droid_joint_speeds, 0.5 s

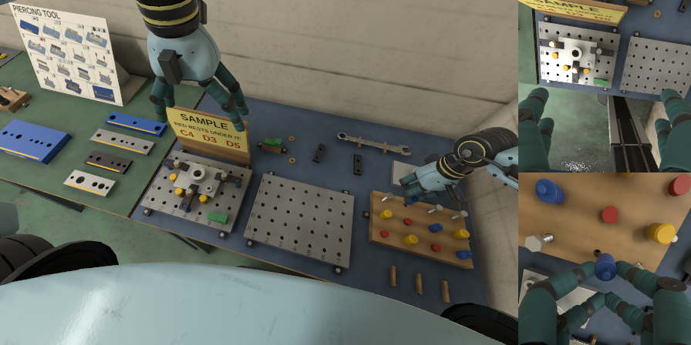R joints 64 77 -85 103 -101 72 106, 423 -387 82, 0 0 -100, -20 98 0, 15, tips 19 -15 130, 19 17 131, -19 5 127, -19 -5 127. L joints 115 48 -87 119 116 -101 164, 362 141 376, 0 0 -100, 0 -100 0, 112, tips 19 66 131, 19 -66 131, -19 -66 131, -19 66 131. Torso joints 812. Base. Camera 119 8 634, 48 7 -87, 15 -99 0

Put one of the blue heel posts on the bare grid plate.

[0.11, -0.26, -0.15, 0.52, -0.19, 0.14, -0.16, 0.99, 0.000, 0.000, 0.000, 0.000, 0.000, 0.000, 0.000, 0.000, 0.000, 0.000, 0.000, 0.000, 0.00, 0.00, 0.00, 0.00, 0.00, 0.00, 0.00, 0.00, 0.000, 0.000, 0.000, 0.000, 0.000, 0.000, 0.000, 0.000, 0.000, 0.000, 0.000, 0.000, 0.000, 0.000, 0.000, 0.000]
